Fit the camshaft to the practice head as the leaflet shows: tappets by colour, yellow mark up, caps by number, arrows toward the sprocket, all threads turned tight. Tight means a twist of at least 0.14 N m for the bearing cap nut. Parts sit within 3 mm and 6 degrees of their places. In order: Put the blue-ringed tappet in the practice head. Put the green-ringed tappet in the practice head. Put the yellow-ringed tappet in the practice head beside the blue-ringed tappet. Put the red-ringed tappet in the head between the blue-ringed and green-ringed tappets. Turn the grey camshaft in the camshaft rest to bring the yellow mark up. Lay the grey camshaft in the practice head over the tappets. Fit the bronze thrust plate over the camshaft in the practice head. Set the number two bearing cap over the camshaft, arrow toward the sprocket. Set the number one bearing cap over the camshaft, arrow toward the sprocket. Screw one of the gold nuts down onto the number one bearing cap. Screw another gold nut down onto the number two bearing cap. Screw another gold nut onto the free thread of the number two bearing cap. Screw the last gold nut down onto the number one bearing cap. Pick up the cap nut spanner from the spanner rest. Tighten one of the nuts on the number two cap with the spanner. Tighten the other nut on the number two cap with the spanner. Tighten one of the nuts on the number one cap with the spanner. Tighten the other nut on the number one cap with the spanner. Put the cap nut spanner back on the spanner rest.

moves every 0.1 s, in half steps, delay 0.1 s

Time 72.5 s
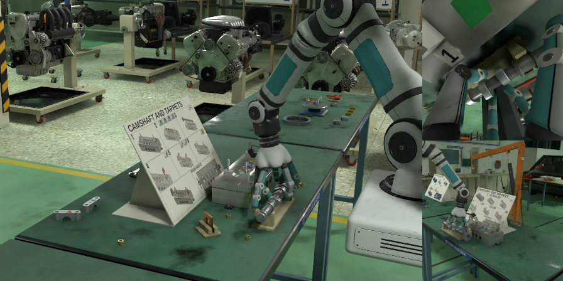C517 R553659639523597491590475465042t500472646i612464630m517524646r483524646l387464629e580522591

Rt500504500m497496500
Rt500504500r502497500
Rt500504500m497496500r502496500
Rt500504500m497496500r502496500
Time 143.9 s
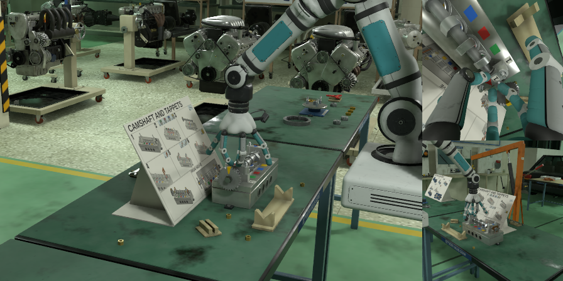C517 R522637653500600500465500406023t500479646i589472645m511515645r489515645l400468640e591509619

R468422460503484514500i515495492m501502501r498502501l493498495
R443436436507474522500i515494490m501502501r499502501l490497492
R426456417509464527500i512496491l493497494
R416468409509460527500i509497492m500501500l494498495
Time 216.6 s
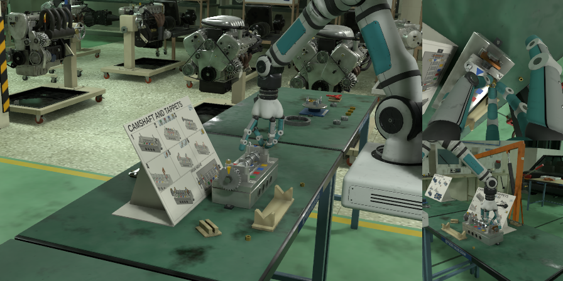C517 R546638698500600500579500438009t500487646i590471645m508510647r493510647l410471645e597512636

Ri499500500m494493495
R502496501500498500500t500504498m497497498r502496498
R502496501500494500500t500499500i501500500m501500500r500501500
R503496499500482500500i501500500m501500500
R503498499500464500500t500499500m501500500r500500499
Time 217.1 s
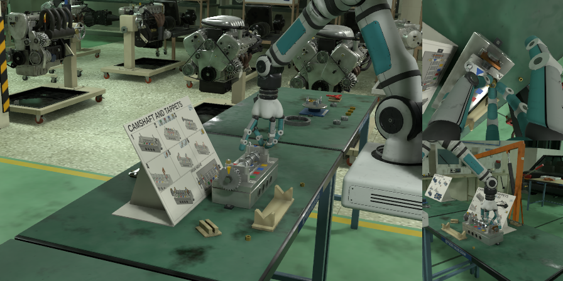C517 R546638698500600500580500440011t500486646i589471645m508511647r492510647l410471645e597512636

R503498499500436500500m501500499r500500499
R500498500500410500500t500499500m501501500r499501500
R501498498499398502500t500497500m502502500r499503500
R503500499499396502500t500498500m501502500
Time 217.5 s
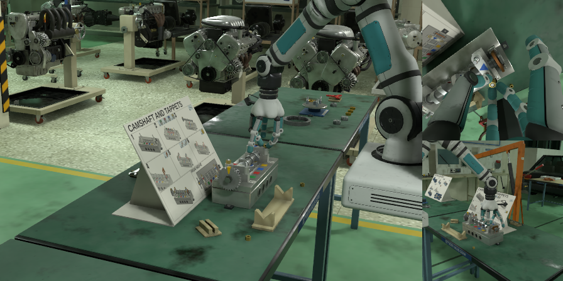C517 R546638698500600500598500480014t500485646i590471645m509512647r491512647l410471645e597512636

R504500500500396500500
R503498499500396500500i510497494m501501500r499501500l490497494
R501498498500396500500i515495491l487496492
R502498501500396500500i518494488l484495490
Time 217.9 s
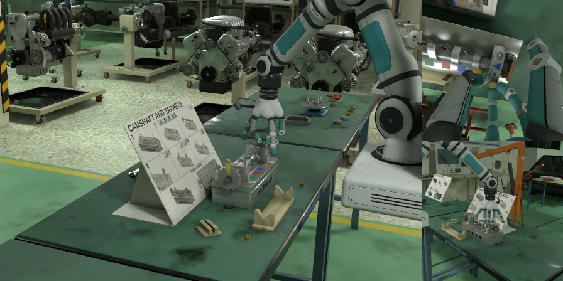C517 R546638698500600499584500554018t500483646i592470644m510514647r490514647l409470644e597512636

R502498501500396500500i513495490l488496491
R503498499499396502500t500499500i508497493l490497492
R501498498499396502500i505498496m500500499
R503498499500398500500l496499496
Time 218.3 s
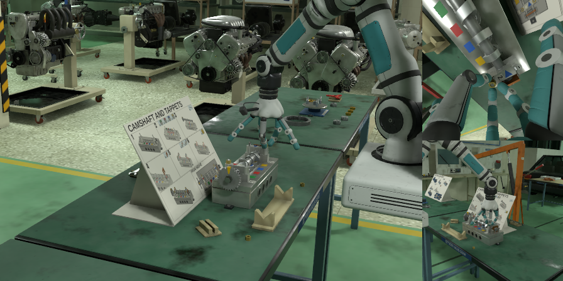C517 R546638698500600500522500598019t500483646i610464632m511514647r490514647l392465633e597512636

R502500501500398500500l498499498
R502500501500396500500
R503498499500396500500
R501498498502396501500
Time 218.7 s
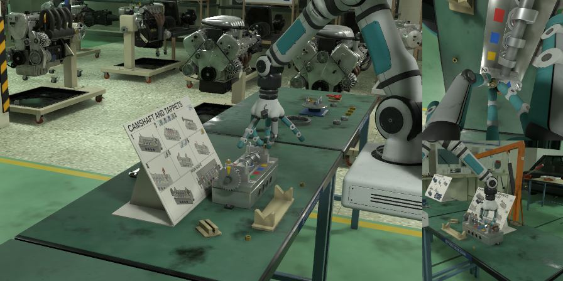C517 R546638698500600499448501586019t500482646i613463629m511514646r490514647l388463629e597512636

R501498498499396502500
R503498499500396500500
R502498501500396500500
R503498499500396500500
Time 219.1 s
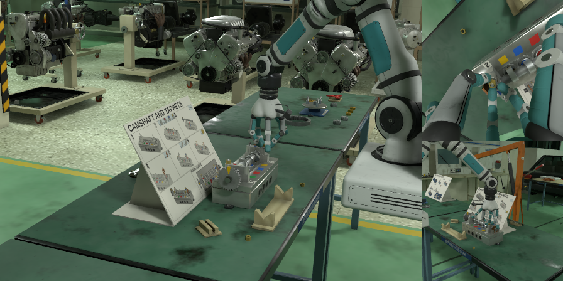C517 R546638698500600500403500525019t500482646i613463629m511514646r490514647l387463629e597512636

R503498499500396500500
R503498499500396500500
R501498498500398500500
R501498498499398502500
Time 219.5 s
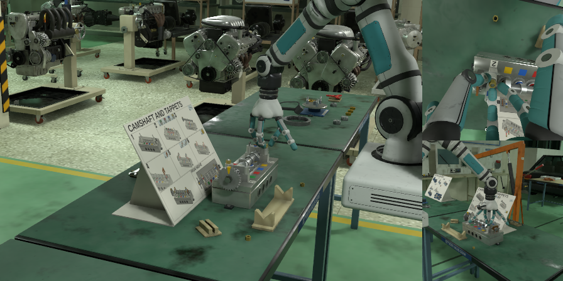C517 R547638698500600499413500450019t500482646i613463629m511514646r490514647l387463629e597512636

R502498501501396503500
R502498501502396501500
R503498499500396500500
R503498499500396500500
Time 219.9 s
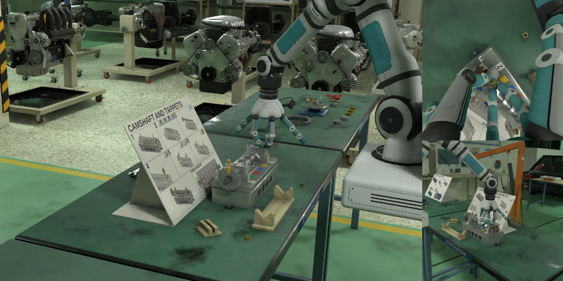C517 R546638698500600500472500404019t500482646i613463629m511514646r490514647l387463629e597512636

R503498499500396500500
R503498499500424500500
R502500501500466500500
hold
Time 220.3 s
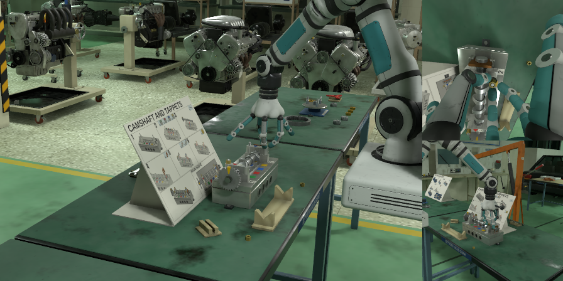C517 R546638698500600500541499409019t500482646i613463629m511514646r490514647l387463629e597512636

R501498498
R501498498499500502500m500501500r501499499
R503498499t500503500m498498500r503496499
R503498499500502500500t500505500m497497500r503496500
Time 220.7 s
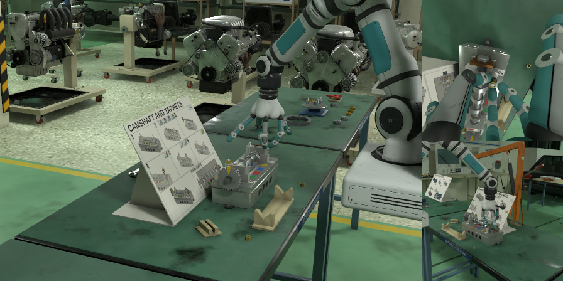C517 R546638698500600499544499410019t500482646i613463629m511514646r490514647l387463629e597512636

hold
R501498498502502501500t500505500m497496500r503496500
R502498501500510500500t500499500m497496500r500500499
R503498499500520500500t500502499m499499499r502497498
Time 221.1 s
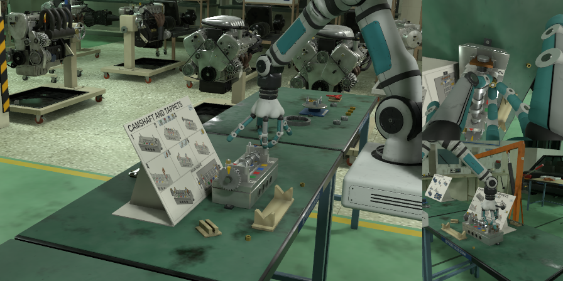C517 R546638698500600500543500410012t500486647i613463629m508512647r492511647l387463629e597512636

R502500501500546500500t500506496i498501501m498497497r504495496l503501503
R502498501500578500500t500508496i494502505m497496496r505493496l506502505
R502498501500598500500i494502505l506502505
R503498499500604500500t500507496i494502505m495495496r504492495l506502505
